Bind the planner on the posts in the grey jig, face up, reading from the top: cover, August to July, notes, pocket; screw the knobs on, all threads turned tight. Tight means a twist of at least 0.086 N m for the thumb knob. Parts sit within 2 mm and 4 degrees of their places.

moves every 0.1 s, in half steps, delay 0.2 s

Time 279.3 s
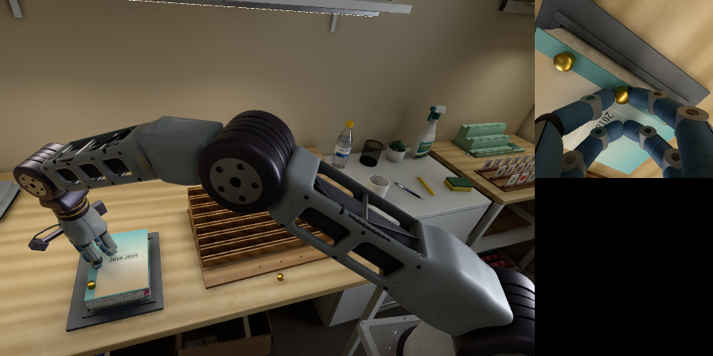C536 R416646368507599510420499560011t519485646i518512646m482505646r482494646e497555334

R502500498500522500500
R502500498500514500500
hold
Rt500506498i500488496m500490496r500510496
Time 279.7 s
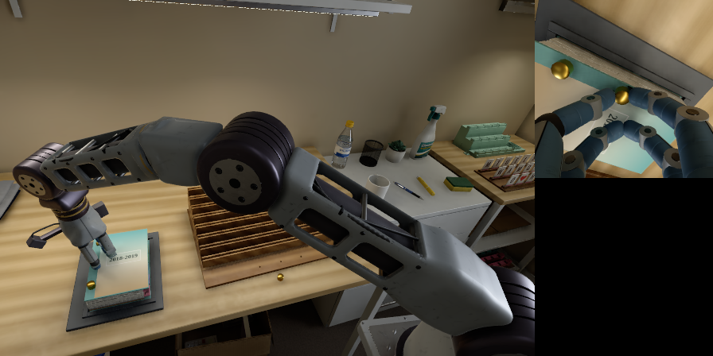C536 R416646367508599509431500572011t518485646i518512646m482505646r482494646e497555335

Rt500507497i500487495m500489495r500511495
Rt500507498m500490496r500510496
Rt500508497i500485494m500488494r500512494
Rt500509497m500487494r500513494
Ri500484493m500487493
R500500500500504500500t500510496i500483492m500485492r500515493
R502500498500520500500t501509496i500484493m500487493r500513493
R504502498500536500500r500513494
R504502496500544500500
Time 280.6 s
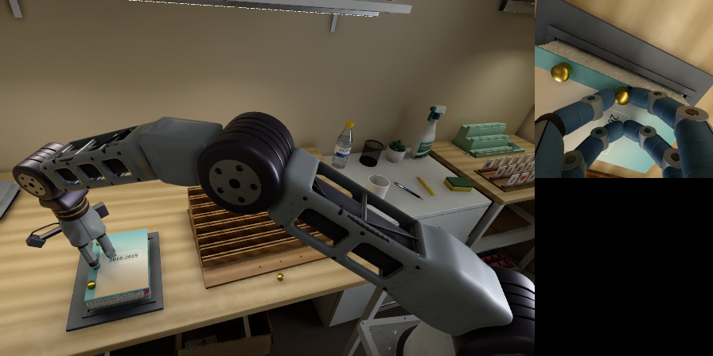C536 R417646367508599508433500575011t518485646i518512646m482505646r482494646e497555335

R504502496500544498500t500510496i499483493m500485493r500515493
R504502498500528498500t500512495i499480491m500482491r500518491
Rt500514494i499477489m500479488r500521489
Rt500517493i499474487m500476486r500523487
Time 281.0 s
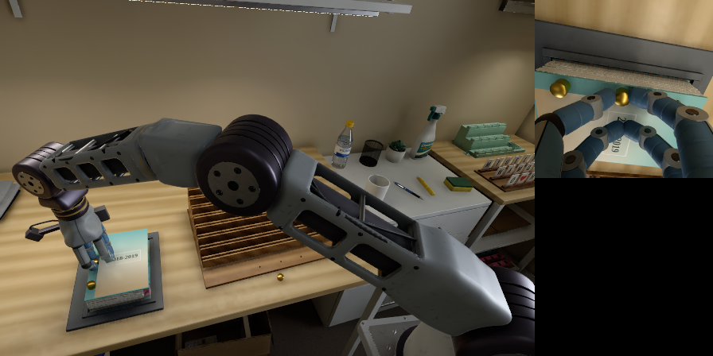C536 R417646366511599505459500591010t518486646i518512646m482505646r482494645e497557335

Rt500519491i499472484m500474483r500526484
R502502500500500500500t500520490i499469482m500471481r500529482
R502502500500508500500i499469482
R504502500500518500500
R504502498500522500500i499469482r500528482
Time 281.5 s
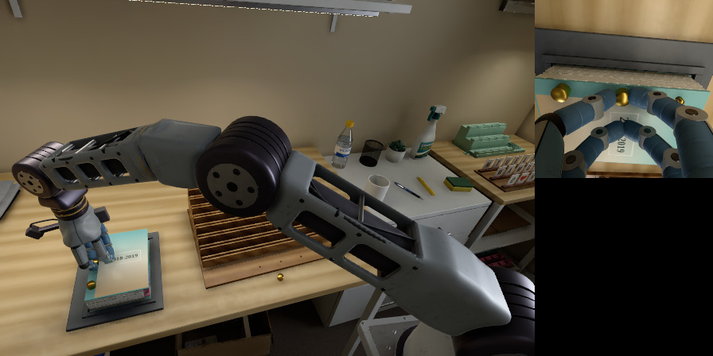C536 R417646366511599505461500592009t518486646i518511646m482504645r482494645e497557335

R504502498500522500500
R504502500500514498500
hold
Rt501520490i499470483
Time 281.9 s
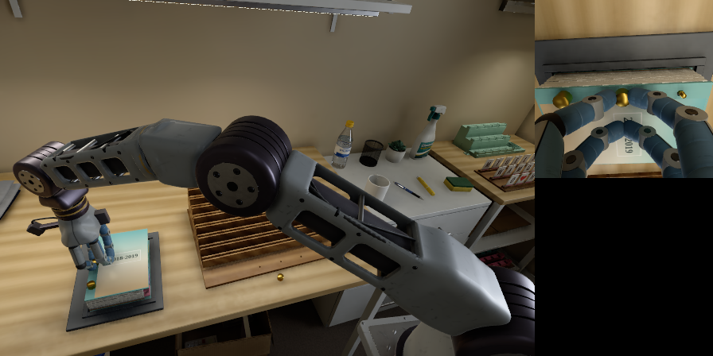C536 R417646365511599503476500597009t518486646i518511646m482504645r482494645e497557335

hold
Rt500515493i499477488m500478487r500522488
Rt500505498i500492497m500492497r500508497
Rt499500500i500500501m500500501r500500501
Rt500499500i500501500m500501500r500499500
hold
Rt500500499i500500499m500500499r500500499
Rt500498499i500502499m500502499r500498499
Rt500494500i500506500m500507500r500493500
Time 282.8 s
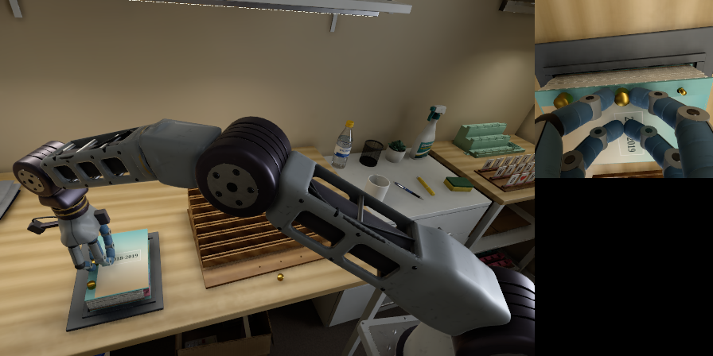C536 R418646365512599503477500597013t519484646i518513646m482507646r482492646e497557336

Rt500492501i500507501m500511501r500490501
Rt500495501i500508501m500510501r500491501
Rt500497501i500507501m500507500
Ri500506501r500497500
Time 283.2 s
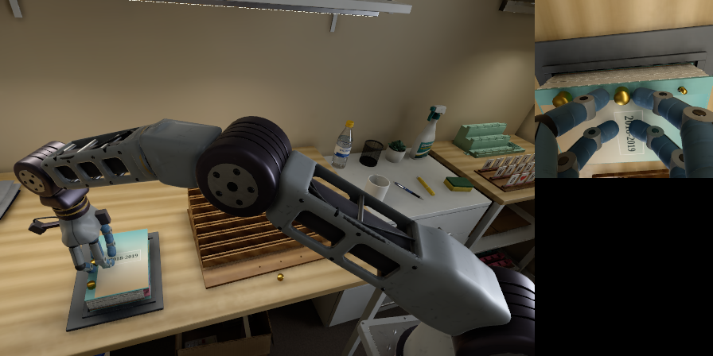C536 R418646365512599503477500597025t518478646i518518646m482516647r482484646e497557336

Rt500502501i500501501m500502500
Rt500502500i500498500m500497499r500503499
Rt500507497i500489497m500488496r500512496
Rt500513495i500481493m500481493r500519493
R500500500i500484494m500486494r500514494
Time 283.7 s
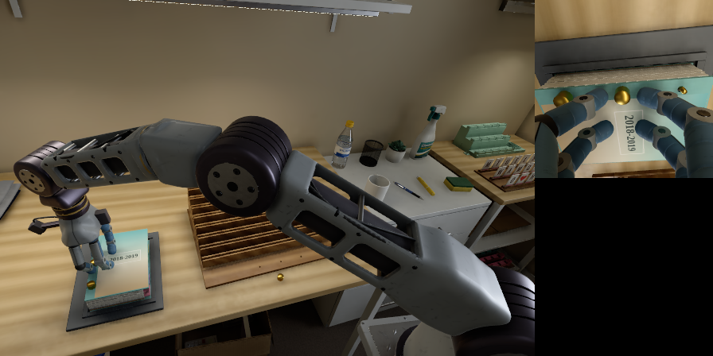C536 R418646365512599502476500597026t518478647i518520646m482517646r482483646e497557336

R500496498t500494503i500506503m500507504r500494504
Rm500506505r500495505
Rm500503504r500497504
Rt500498500m500497501r500503501
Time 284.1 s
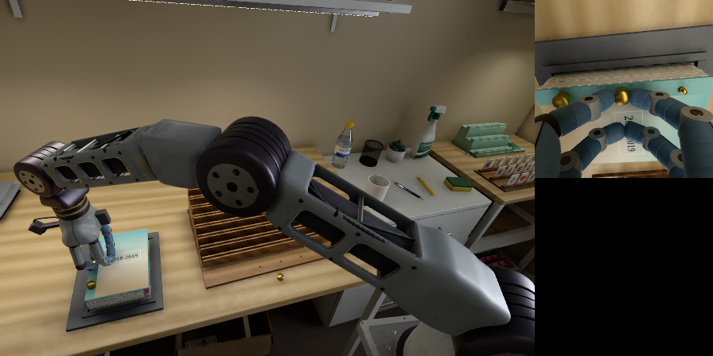C536 R418646365512599503477500597017t518482646i518515645m482510644r482491644e497557335

Rm500495500r500505500
Rm500495500r500506500
Rm500495500
Rt500503499i500495499m500496498r500504498
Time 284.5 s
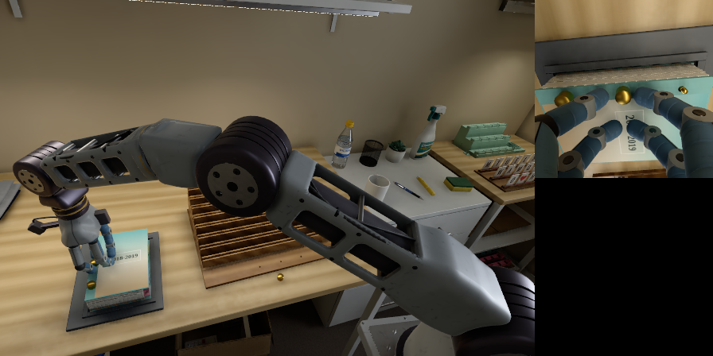C536 R418646365512599503476500597024t518478646i518518646m482508647r482493647e497557335

Rt500507498i500490497m500491495r500509495
Rt500510497i500486495m500487493r500513493
hold
Rt500505499i500489496r500513494
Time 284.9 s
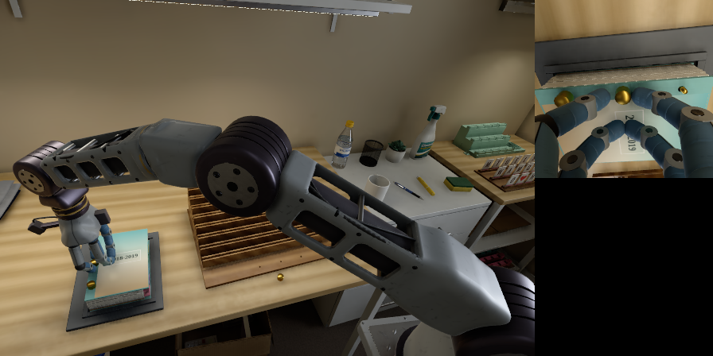C536 R418646365512599503477500597013t518484645i518513645m482506646r482495646e497557336

R500500500500502500500m500487494
R500500498500510500500t500505499
R502500496500518500500r500513494
R502500496500522500500t500506498i500489496
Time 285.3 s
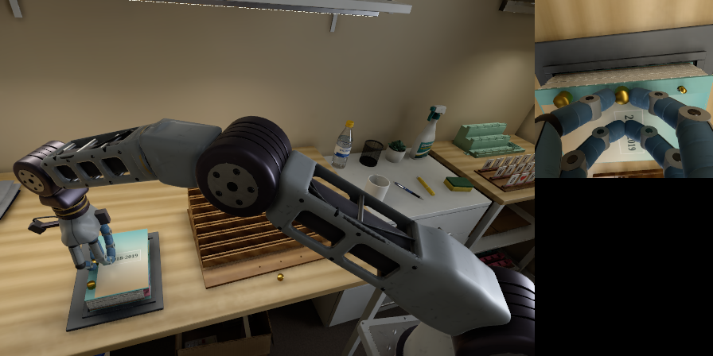C536 R418646365512599502480500598012t518485645i518512645m482506646r482495646e497557336

R500500496500520500500
R500500498500514500500
hold
Rt500505498
